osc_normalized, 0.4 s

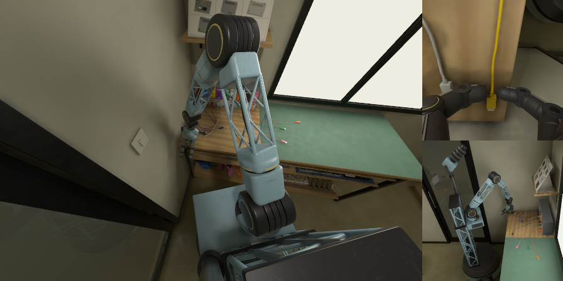R 604 214 784, 3 14 -99, -93 37 3, 13, tips 0 -19 158, 30 124 157, 0 17 160, -30 125 157. Base. Camera 11 188 1626, 56 -12 -82, -21 -98 0

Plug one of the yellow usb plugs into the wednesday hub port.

[0.002, 0.006, -0.008, 0.000, 0.000, 0.000, 0.82, 0.000, 0.000, 0.000, 0.000, 0.000, 0.000, 0.000, 0.000, 0.000, 0.000, 0.000, 0.000, 0.000, 0.000, 0.000]
